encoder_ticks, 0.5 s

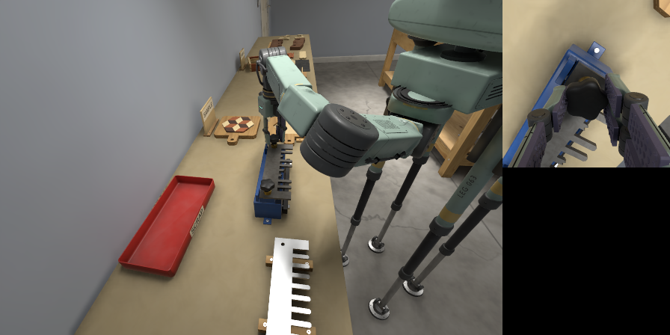R joints -22 110 73 122 64 93 -16, 498 -259 136, 0 0 -100, -100 -5 0, 36. Torso joints 617. Base. Camera 776 344 565, -22 -73 -65, -93 36 -8
1793,3298,2880,3436,2781,3108,1866,36,617,0,0,2048

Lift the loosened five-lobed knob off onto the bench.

1788,3312,2883,3434,2769,3098,1137,0,617,0,0,2048
